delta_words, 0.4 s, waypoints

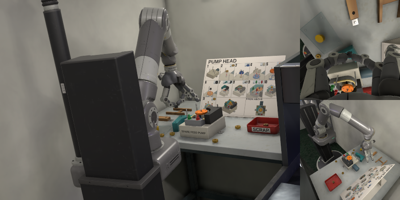R 48 498 1834, 0 100 1, 83 -1 56, 9, tips 0 -19 158, 30 112 167, 0 14 160, -30 111 167. Camera 597, -4 24 97, 99 16 0

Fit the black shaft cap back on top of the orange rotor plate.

R right 52 up 37 near 79 ccw 2 close 9t500507496i500493504m500490495r500488507
